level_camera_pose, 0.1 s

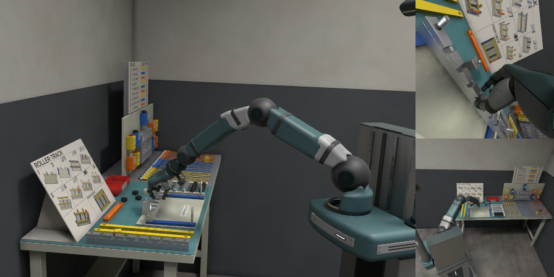R -175 568 1658, 1 92 40, -100 -2 8, 14, tips 15 27 124, 15 68 126, 6 43 73. Base. Camera 628, 1 19 98, 100 -4 0
R456642664501592540400498508014t500500500i500500500m500500500 B500500500

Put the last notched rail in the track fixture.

R456633664502592540400498508014m500501501
